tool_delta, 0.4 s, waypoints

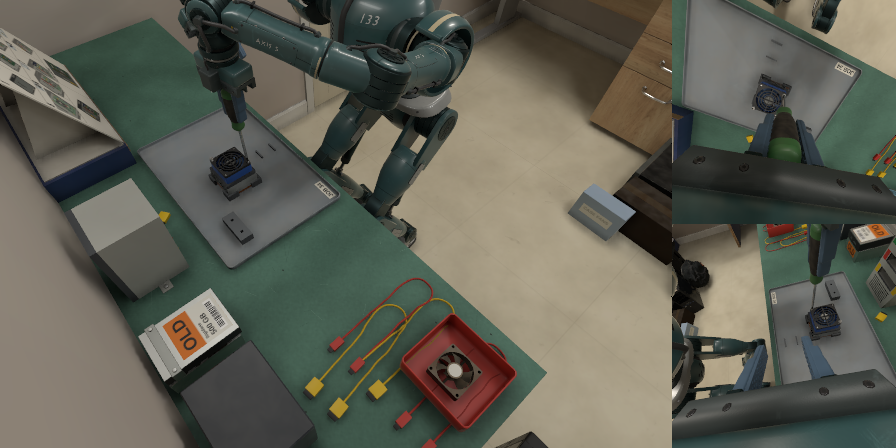R -243 548 845, 46 71 -54, -76 -1 -65, 48. L -210 557 673, -1 100 0, 77 1 -64, 29. Base. Camera 778, -1 82 58, 100 1 0

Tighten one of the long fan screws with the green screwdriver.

R500500500 L500500494500501444471 B500500500
